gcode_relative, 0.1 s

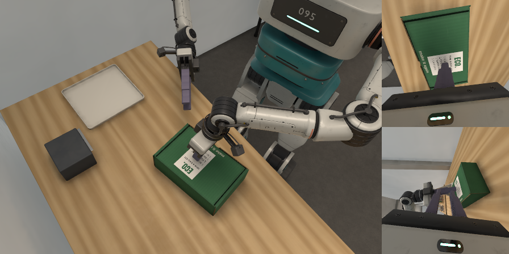R 447 -165 173, 75 65 -15, -19 0 -98, 30. L 537 -42 103, 8 -18 -98, 100 -3 9, 0. Base. Camera 903 188 947, -43 -31 -85, -64 77 4

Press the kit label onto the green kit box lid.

T2 G91 G1 X-16.2 Y0.7 Z-2.0 A0.0 B0.0 C0.0 S0.2
